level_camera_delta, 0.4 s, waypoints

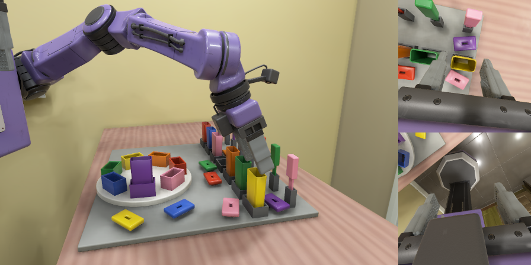R -272 -3 297, 0 100 0, -14 0 -99, 94. L 110 181 452, 40 91 9, 22 0 -98, 55. Base. Camera 1174, 0 27 96, 100 1 0

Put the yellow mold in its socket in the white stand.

R500500500 L500535500 B500500500
